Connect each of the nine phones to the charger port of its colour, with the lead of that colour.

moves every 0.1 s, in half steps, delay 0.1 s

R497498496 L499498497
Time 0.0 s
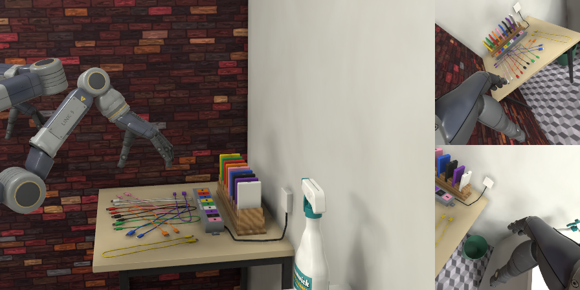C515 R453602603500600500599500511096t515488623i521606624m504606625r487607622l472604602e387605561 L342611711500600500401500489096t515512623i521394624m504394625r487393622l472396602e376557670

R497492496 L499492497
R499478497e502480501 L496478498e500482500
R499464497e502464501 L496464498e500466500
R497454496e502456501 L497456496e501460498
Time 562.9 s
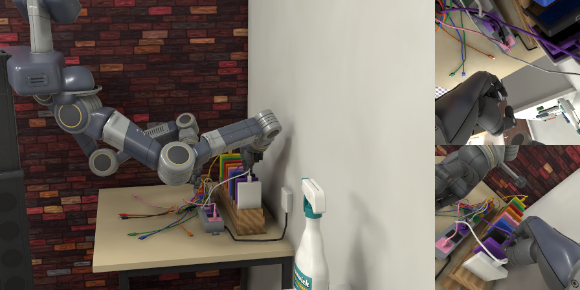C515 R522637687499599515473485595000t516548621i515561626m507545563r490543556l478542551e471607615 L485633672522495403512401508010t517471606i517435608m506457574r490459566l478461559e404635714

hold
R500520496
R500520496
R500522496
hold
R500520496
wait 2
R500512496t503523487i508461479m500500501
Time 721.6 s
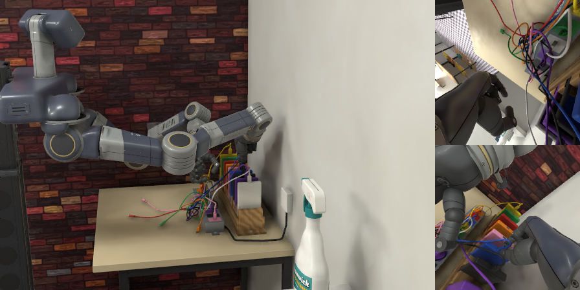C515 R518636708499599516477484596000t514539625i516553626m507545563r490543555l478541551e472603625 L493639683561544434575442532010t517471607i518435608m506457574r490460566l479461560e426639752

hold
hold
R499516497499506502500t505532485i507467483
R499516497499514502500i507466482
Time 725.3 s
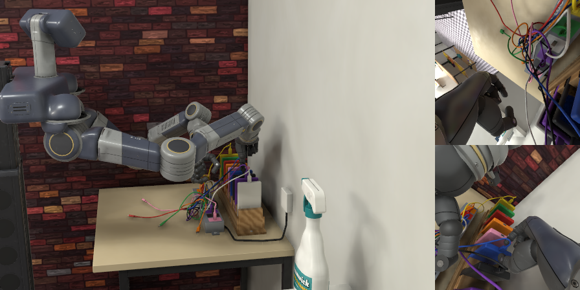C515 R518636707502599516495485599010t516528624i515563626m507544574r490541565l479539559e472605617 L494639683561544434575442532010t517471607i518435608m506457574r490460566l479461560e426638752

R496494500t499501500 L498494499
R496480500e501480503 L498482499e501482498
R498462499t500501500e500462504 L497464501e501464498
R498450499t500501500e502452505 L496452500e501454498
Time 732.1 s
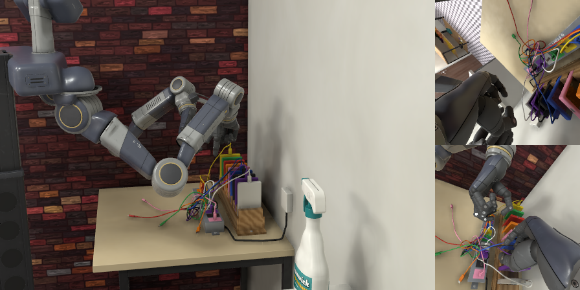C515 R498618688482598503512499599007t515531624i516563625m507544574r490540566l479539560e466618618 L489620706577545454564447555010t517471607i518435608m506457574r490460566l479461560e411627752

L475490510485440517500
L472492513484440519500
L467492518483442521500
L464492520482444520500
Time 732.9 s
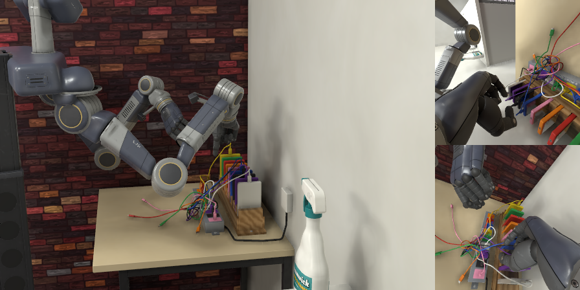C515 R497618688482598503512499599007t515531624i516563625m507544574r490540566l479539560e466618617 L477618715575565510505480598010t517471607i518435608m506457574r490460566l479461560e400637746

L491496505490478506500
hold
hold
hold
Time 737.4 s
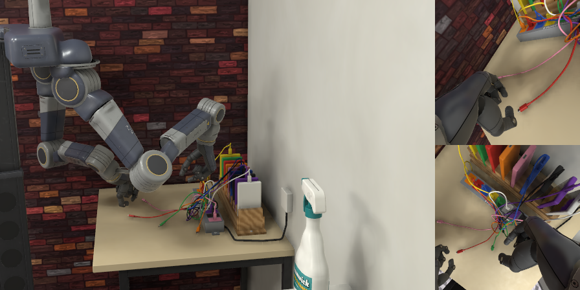C515 R474639687427568503566569528009t515529624i516564625m507544574r490540566l479539560e454613616 L423671708502599511462510408010t517471607i518435608m506457574r490460566l479461560e357633732

hold
R498498499
hold
L497500501
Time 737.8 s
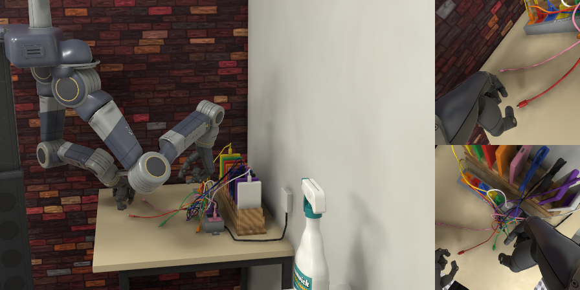C515 R473641687427568505567571524009t515529624i516564625m507544574r490540566l479539560e453614617 L422673708503600509469509405010t517471607i518435608m506457574r490460566l479461560e357633732

hold
L504510497498506499500
L512530493498514499500
L515540492500516500500
L512532494
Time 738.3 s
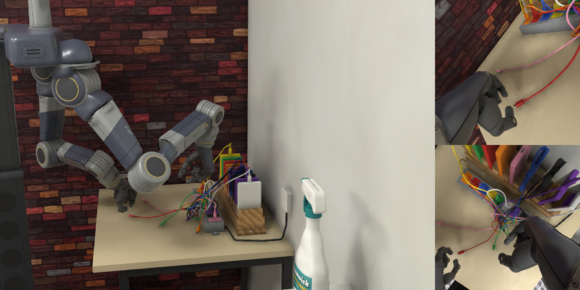C515 R473640687427568505567570524009t515529624i516564625m507544574r490540566l479539560e453614617 L423676707503600508465509407010t517471607i518435608m506457574r490460566l479461560e356633732

L505520498
L500514500
L498508499
hold
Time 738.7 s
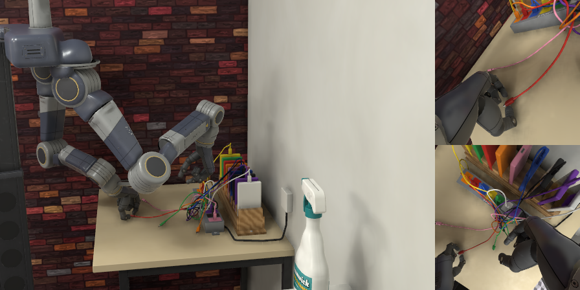C515 R473640687427568505567570524009t515529624i516564625m507544574r490540566l479539560e453614617 L425682706503600508461509408010t517471607i518435608m506457574r490460566l479461560e356633732

L497502501
hold
Lt501501501
Lt500495501i500505500
hold
Lt500496500i500505499
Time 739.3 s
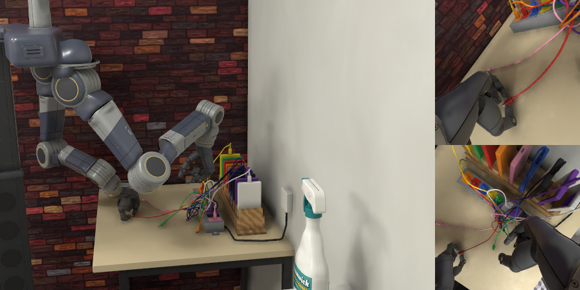C515 R473640687427568505567570524009t515529624i516564625m507544574r490540566l479539560e453614617 L425682706504600508461509408007t517469606i518437608m506457574r490460566l479461560e356633732

Li501505500
Lt501499500i501505500
Lt500502500i500501499l500500499
Lt501499499i500502498m500500498r500500498l500500498
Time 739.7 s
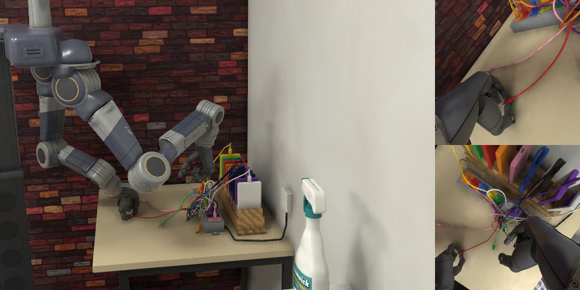C515 R473640687427568505567570524009t515529624i516564625m507544574r490540566l479539560e453614617 L425682706504600508461509408002t517466606i519442609m506457574r490460566l479461560e356633732

Lt501497498i501503497m500500497r500500497l501500497
Lm500500497
L498500499t501496498i501505498m500500497r500500497l501499497
Lt500498500i500504500m500500497r500500497
Lm500500497l500500498
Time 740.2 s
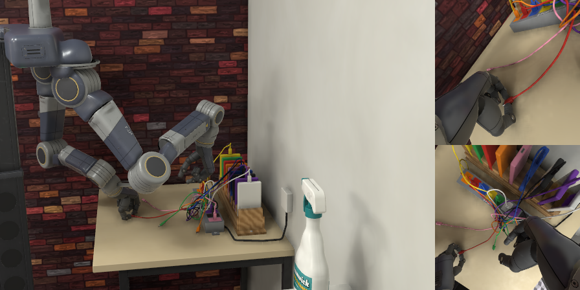C515 R473640687427568505567570524009t515529624i516564625m507544574r490540566l479539560e453614617 L425682706503600508461509408002t518466605i519442607m506456571r490460563l479461557e356633732

Li500503499m500500497r500499497l500500498
Lt500497499m500500497
hold
hold
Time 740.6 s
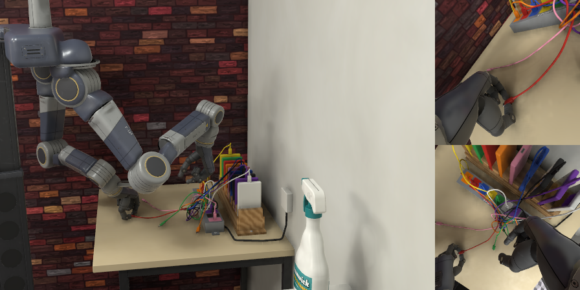C515 R473640687427568505567570524009t515529624i516564625m507544574r490540566l479539560e453614617 L425682706504600508461509408002t518466606i518443607m506456567r490459560l479460554e357633732

Lr499499499l500499500
L497498501m500500501r500499500
L497494501
L498492499t500496499i501504499
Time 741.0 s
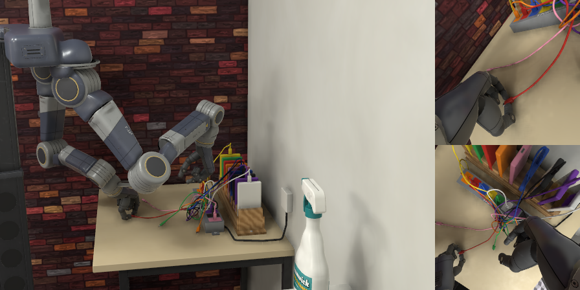C515 R473640687427568505567570524009t515529624i516564625m507544574r490540566l479539560e453614617 L425682706503600508461509408001t518466606i518443607m506456566r490459559l478459554e356633732

L498488499
L498484499t500496498i501505498
L497480501t500495498i501506497m500499499r499500499
L497478501i501507496l500500499
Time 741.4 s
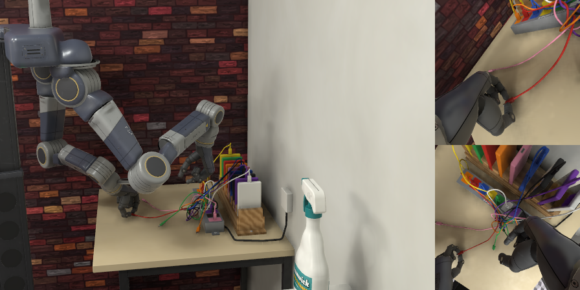C515 R473640687427568505567570524009t515529624i516564625m507544574r490540566l479539560e453614617 L425680706503600508461509408000t518465606i519443608m506456567r490458559l478459554e357633732

Lt500495498i501508496m500499498r500499498
L500496500
Lt500494498m500500498r500499498l500499498
Li502508495m500500498
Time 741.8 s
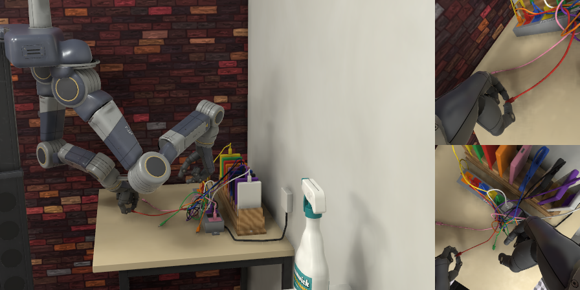C515 R473640687427568505567570524009t515529624i516564625m507544574r490540566l479539560e453614617 L425677706504600508461509408000t518464605i518443609m506455565r490458558l478459553e357633732

L497500501
L497508501
L497516501
L498518499
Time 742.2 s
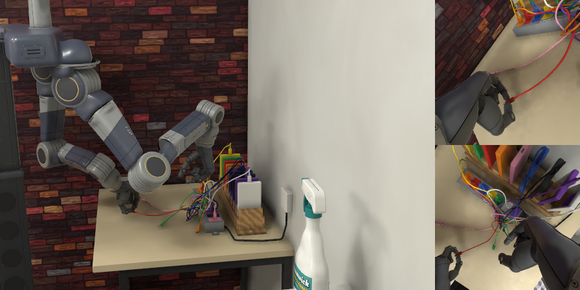C515 R473640687427568505567570524009t515529624i516564625m507544574r490540566l479539560e453614617 L425678706503600508461509408000t518464605i519443609m506455563r490457556l478458551e357633732

L498516499
L498510499t500495498i501509493r500499499
L497506501
L497506501
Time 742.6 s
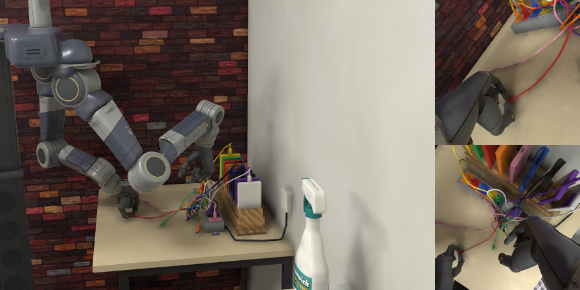C515 R473640687427568505567570524009t515529624i516564625m507544574r490540566l479539560e453614617 L425681706504600508461509408000t518464605i519443609m506455563r490457556l478458551e357633732

L497506501
hold
hold
Lt500497500i501505498
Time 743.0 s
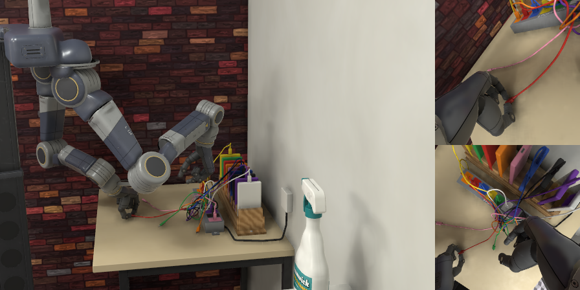C515 R473640687427568505567570524009t515529624i516564625m507544574r490540566l479539560e453614617 L425682706504600508461509408000t518464605i518443608m506455563r490457556l478458551e356633732

L497500501t500499500i500501500
Lt500502500i500498500
L499502502497500501500t500503500i500497499
L499500502488500506500t500505500i499496499
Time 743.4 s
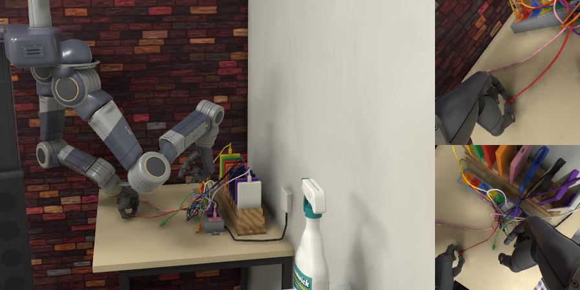C515 R473641687427568505567570524009t515529624i516564625m507544574r490540566l479539560e453614617 L425681706504600508461509408001t518465605i518443609m506455563r490457556l478458551e356633732

L498498499478500509500i499496500
L498496499472500511500t500502500i499496500m500501503r500501502l500501501
L499496502472500511500t500500501i500498500m500500506r500504504l501502505
L499498502472500511500m500500506r500501505l500501503
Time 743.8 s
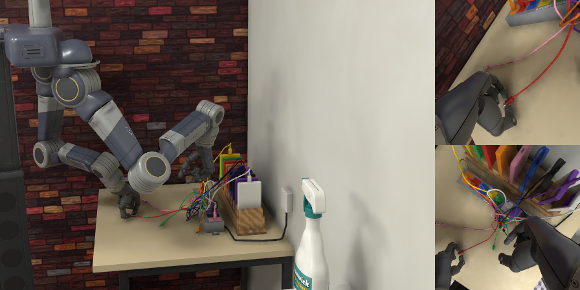C515 R473640687427568505567570524009t515529624i516564625m507544574r490540566l479539560e453614617 L425681706497600494461494408008t518469605i518438608m507456564r490457556l478458551e353632732

L500498500472500511500m500500506r500501503l501502506
L498498499483500507500m500501505r500499504
L497500501495500502500m500501504
Lr500500503l500500502
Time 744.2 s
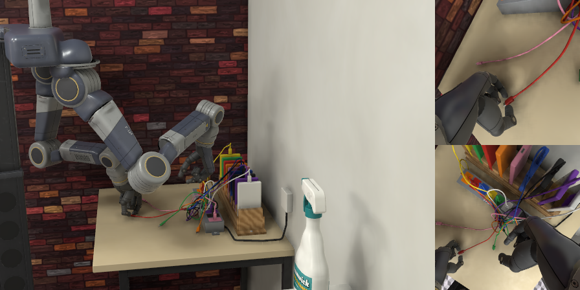C515 R473640687427568505567570524009t515529624i516564625m507544574r490540566l479539560e453614617 L425681705490597477462475411008t518469606i518437608m507456571r490459561l478461557e351632731

Lr500500502
hold
Lr500501501
Lr500501501
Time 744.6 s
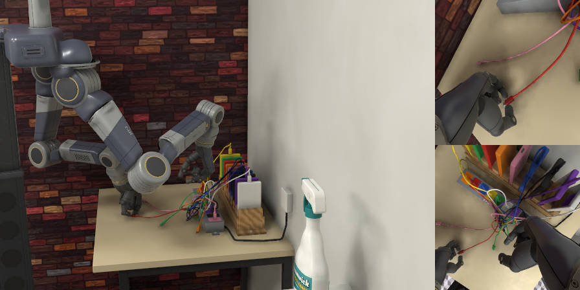C515 R473640687427568505567570524009t515529624i516564625m507544574r490540566l479539560e453614617 L425681705490597477462475411007t518469606i518437608m507457573r490459564l478461559e351632731

hold
Lt500498500i500501500m500500501r500500501
L497502501t500495500i500505500
L496506500
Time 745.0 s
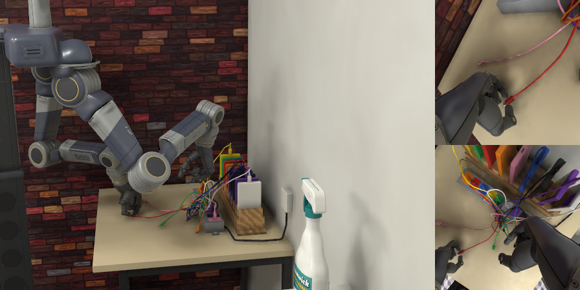C515 R473640687427568505567570524009t515529624i516564625m507544574r490540566l479539560e453614617 L425681705490597477462475411006t518468606i518437608m507457574r490460566l478461559e351632731

L496506500i500504500
L496506500t500501500
Lt500501499
Lt500498498i500502499m500500497r500500497l501500498
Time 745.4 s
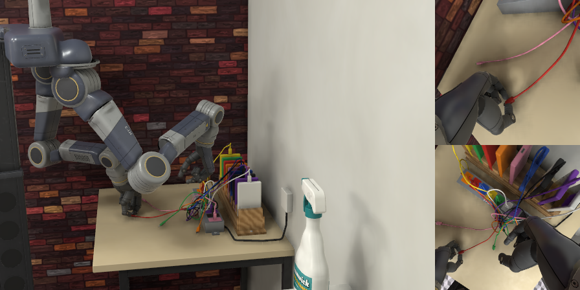C515 R473640687427568505567570524009t515529624i516564625m507544574r490540566l479539560e453614617 L425681706491597477462475411002t518466607i518442607m507457574r490460566l478461559e350632731

Lt500497498i500503499
Li501504499m500500497r500500497l501500497
L495506497t501496498m500500497r500500497
Lt501495498i501505499m500500497r500500497l501500498
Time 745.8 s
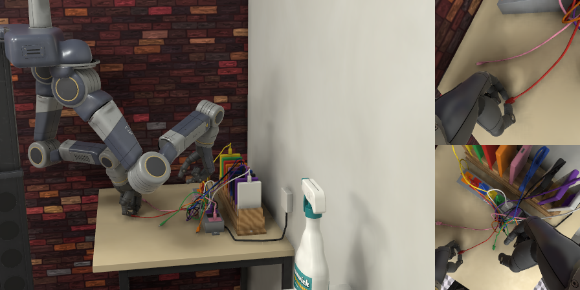C515 R473640687427568505567570524009t515529624i516564625m507544574r490540566l479539560e453614617 L425681706491597477462475411002t517466606i519442607m507457571r490460563l479461557e350632731

Li501505498m500500497r500500497l500499498
Lm500500497r500500497l500499498
Lt500495498m500500497l500500498
L497506496503500499500t500496498i500503499m500500497r500499498l500499498
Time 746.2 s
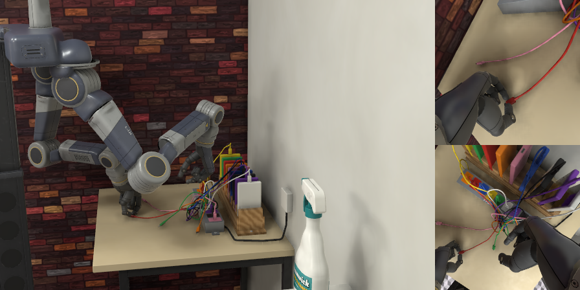C515 R473640687427568505567570524009t515529624i516564625m507544574r490540566l479539560e453614617 L425681706491597477462475411001t518466606i519443607m507457567r490460559l479460554e350632731

L497506496511502496500i500502500m500499498
L497506496516502494500t500497499
L496504498517500493500m500499501r499499500
L496504498517500493500t500498499i500501500m500500502r499499501l500500501
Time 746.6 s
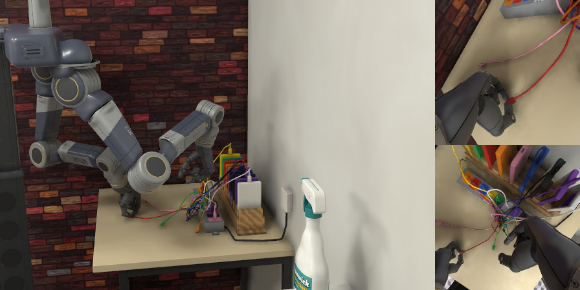C515 R473640687427568505567570524009t515529624i516564625m507544574r490540566l479539560e453614617 L425682706494599486461485409002t518466606i519443607m507456565r491459558l479459552e351632732

L496504498517500493500m500500503r500500502l500501502
L498504499514500493500r500500502
L498504499512500494500t500499500m500500502r500500502l501501502
Lr500500502
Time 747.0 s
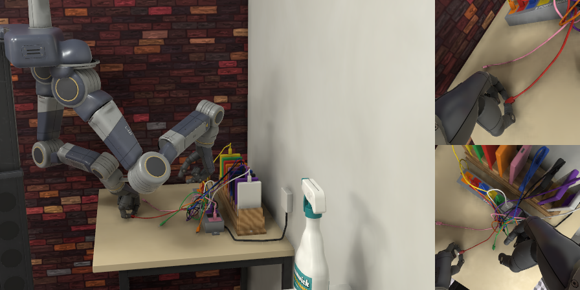C515 R473640687427568505567570524009t515529624i516564625m507544574r490540566l479539560e453614617 L425682706499600497460497408002t518465606i518442608m507456567r490459560l478460554e353632732

Lm500500502
Ll500500501
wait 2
Rt500495500i499506500 Lt500498500i500503499
Lt500495498i501506497m500500499r500500499l500500499
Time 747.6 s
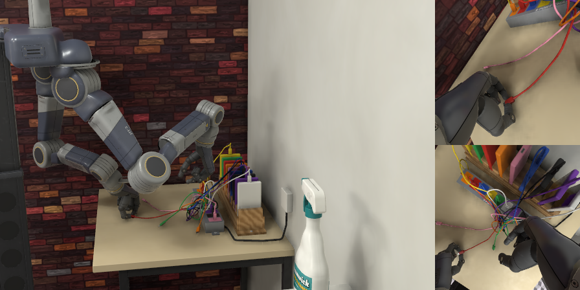C515 R473640687427568505567570524009t515529624i516564625m507544574r490540566l479539560e453614617 L425682706500600499460499408002t518466606i518442608m507456569r490459562l479460556e354632732

Lt501493497i502508496m500500497r500500497l500499498
Ll501499498
Lt501492497m500500497r500499497l501499498
Lm500500497r500499497l500499498
